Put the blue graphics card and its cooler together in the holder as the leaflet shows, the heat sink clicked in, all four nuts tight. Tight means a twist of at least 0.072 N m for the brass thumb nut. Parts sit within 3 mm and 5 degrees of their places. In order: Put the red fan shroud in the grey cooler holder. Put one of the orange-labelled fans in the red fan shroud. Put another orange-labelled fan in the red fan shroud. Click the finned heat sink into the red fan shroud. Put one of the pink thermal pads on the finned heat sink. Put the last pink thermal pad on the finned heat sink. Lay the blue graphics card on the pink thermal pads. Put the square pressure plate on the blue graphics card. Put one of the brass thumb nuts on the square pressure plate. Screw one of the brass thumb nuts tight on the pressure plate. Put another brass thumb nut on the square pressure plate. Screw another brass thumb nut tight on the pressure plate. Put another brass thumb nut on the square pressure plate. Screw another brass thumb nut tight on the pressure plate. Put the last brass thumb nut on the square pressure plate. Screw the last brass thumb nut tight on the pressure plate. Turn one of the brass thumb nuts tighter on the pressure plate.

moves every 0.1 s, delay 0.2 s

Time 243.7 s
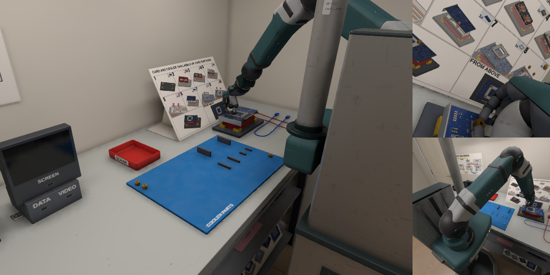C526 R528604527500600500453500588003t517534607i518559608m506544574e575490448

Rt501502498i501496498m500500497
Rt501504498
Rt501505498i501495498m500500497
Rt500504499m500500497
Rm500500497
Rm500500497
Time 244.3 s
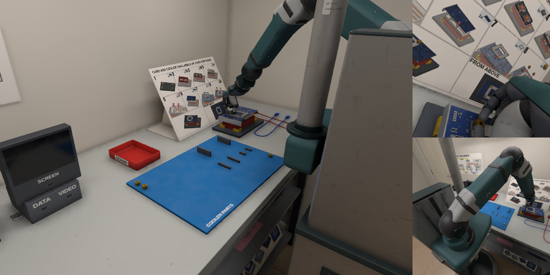C526 R528604527500600500453500588002t518534606i519558608m507544571e575491448

Rt500504498m500500497
Rm500500497
hold
Rm500500497
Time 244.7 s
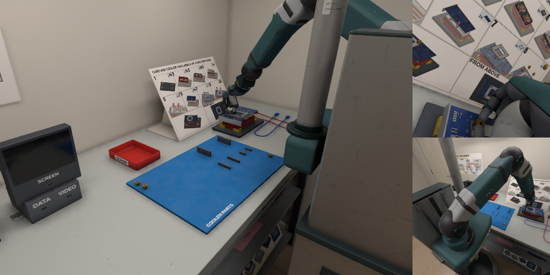C526 R528604527500600500453500588002t518534606i518558608m507544567e575491448

hold
hold
Rm500501499
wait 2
Ri500497498m500500501
Rt500499500i500503500m500499502
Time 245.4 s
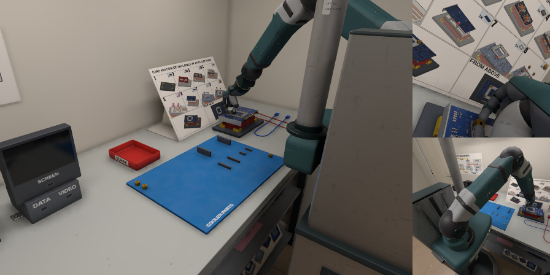C526 R528604527500600500453500588002t518534606i518558608m507545563e575491448

Rt500498500i501505500m500499503
Rt497498500i503504500m500500503
Rt494499500i507501500m500500503
Rt491501500i509497500
Rt491502500m500500502
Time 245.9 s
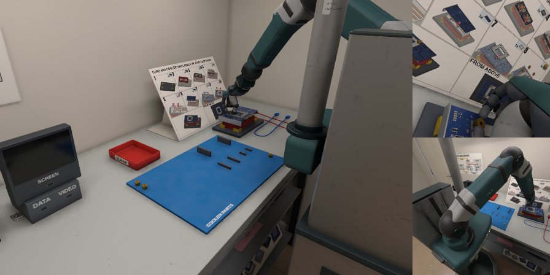C526 R528604527500600500453500588006t516532606i520562608m507544566e575490448

Rt496504500i503495500
Rt501506499i498494499
Rt505507499i495492498m500500501
Rt506505499
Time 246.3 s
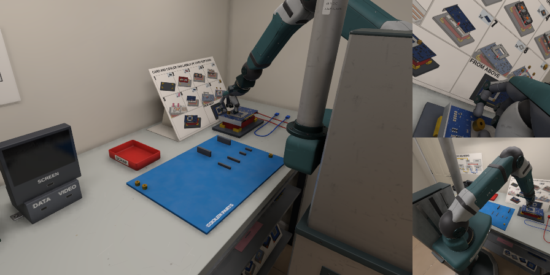C526 R528604527500600500453500588001t508535606i528558608m507544568e575490448

hold
Rt505504498m500500501
Rt506504498i497496497
Rt506504497i496496497
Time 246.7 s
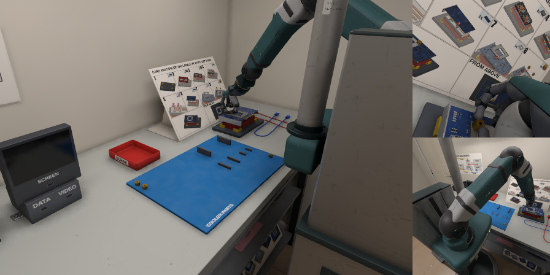C526 R528603527500600500453500588000t510537607i525556609m507544569e575490447

Rt507504497i496496497
Rt506504497i496496497
Rt506505497i497495497
hold
